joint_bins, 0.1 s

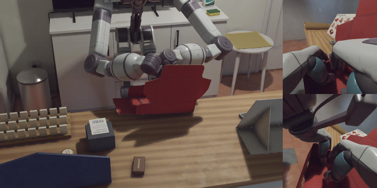R joints 76 16 -38 88 66 -76 -37, 784 75 842, 8 15 -98, 20 97 17, 53, tips 22 22 153, 30 95 155, 6 95 154. L joints 77 31 -64 110 4 -110 142, 774 123 813, 58 -13 -80, -21 -98 0, 25, tips 22 -36 153, 30 -81 154, 5 -80 155. Torso joints 390. Base. Camera 2344 -413 1902, -83 15 -54, 18 98 0

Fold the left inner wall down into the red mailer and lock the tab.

128 129 129 129 129 127 129 114 128 128 128 128 128 128 128 128 128 128 128 128 128 128 128 128 50 128 128 128 128 127 129 128 128 128 128 128 128 128
